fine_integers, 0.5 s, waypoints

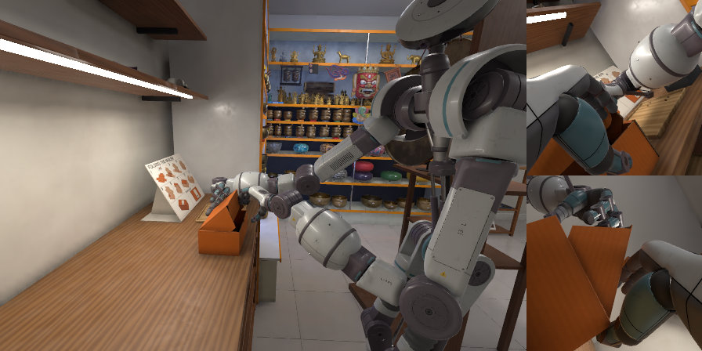R 751 -192 955, 26 86 -43, -47 50 73, 67, tips 23 17 155, 30 104 155, 6 104 155. L 596 -178 952, 45 -47 -76, -49 58 -65, 69, tips 22 -13 153, 30 -103 154, 6 -102 155. Base. Camera 528 796 1316, 1 -98 -22, -100 -2 3
75093,-19191,95481,-3917,22846,13099,6664,2262,1680,15498,2961,10377,15502,611,10392,15459,59649,-17798,95182,-9476,25487,-9190,6871,2185,-1335,15336,3027,-10290,15435,625,-10203,15468,0,0,0

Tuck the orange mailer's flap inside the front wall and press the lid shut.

74369,-19088,95296,-3899,22315,12777,6583,2372,1768,15482,2907,10347,15478,617,10346,15463,59319,-17360,94320,-9373,25940,-8931,6905,2139,-1331,15357,3026,-10291,15433,575,-10269,15499,-11,1,1
